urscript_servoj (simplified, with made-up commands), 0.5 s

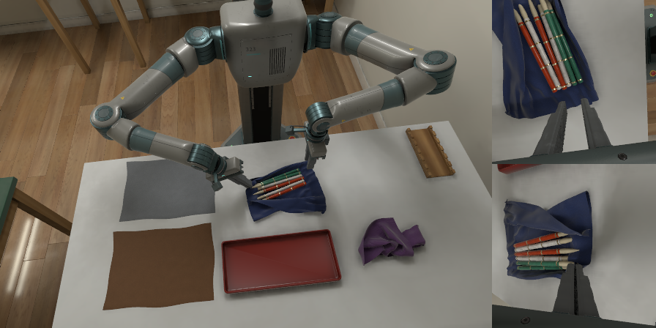R joints 85 52 -92 118 -81 57 -114, 531 -128 904, 0 53 -85, -9 -85 -52, 2. L joints 107 31 -106 120 99 -77 -3, 497 106 952, 0 0 -100, -100 0 0, 26. Torso joints 665. Base. Camera 1057 -133 1934, -51 1 -86, 11 99 -6
right: servoj([1.4797, 0.9050, -1.6045, 2.0516, -1.4193, 1.0033, -1.9860])
right: rq_move(252)
left: servoj([1.8735, 0.5386, -1.8529, 2.1018, 1.7315, -1.3378, -0.0593])
left: rq_move(204)
set_torso([0.665])
set_base([0.000, 0.000, 0.0000])

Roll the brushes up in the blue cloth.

right: servoj([1.5290, 0.8976, -1.6205, 2.0826, -1.4382, 1.0629, -1.7515])
right: rq_move(255)
set_base([0.000, 0.000, -0.0001])
